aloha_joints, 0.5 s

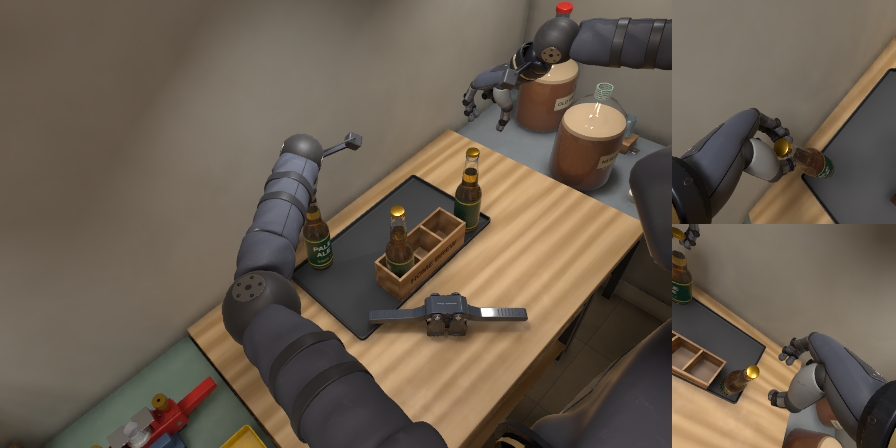R joints 104 56 -109 86 85 -48 21, 648 -317 314, 0 0 -100, 97 22 0, 49, tips 15 15 124, 23 78 125, 6 78 125, -10 40 66, -21 39 60. L joints 81 11 -86 50 59 -56 40, 751 63 239, 0 0 -100, -99 12 0, 19, tips 15 -28 124, 25 -63 126, 6 -61 125, -10 -40 59, -21 -40 54. Torso joints 744. Camera 50 289 944, 63 -25 -74, -49 -86 -13
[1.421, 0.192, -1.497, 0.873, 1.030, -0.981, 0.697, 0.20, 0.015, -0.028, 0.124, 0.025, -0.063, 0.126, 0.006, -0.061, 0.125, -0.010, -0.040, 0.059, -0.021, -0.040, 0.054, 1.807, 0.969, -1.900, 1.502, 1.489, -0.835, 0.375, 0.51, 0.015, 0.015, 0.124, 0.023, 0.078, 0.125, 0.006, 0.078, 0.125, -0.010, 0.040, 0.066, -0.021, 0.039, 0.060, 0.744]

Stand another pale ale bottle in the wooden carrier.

[1.516, 0.055, -1.501, 0.839, 1.075, -1.061, 0.720, 0.04, 0.019, -0.061, 0.110, 0.021, -0.046, 0.119, 0.006, -0.046, 0.117, -0.010, -0.042, 0.056, -0.021, -0.041, 0.052, 1.815, 0.963, -1.897, 1.510, 1.483, -0.846, 0.390, 0.51, 0.015, 0.015, 0.124, 0.023, 0.078, 0.126, 0.006, 0.078, 0.126, -0.010, 0.040, 0.066, -0.021, 0.039, 0.059, 0.742]
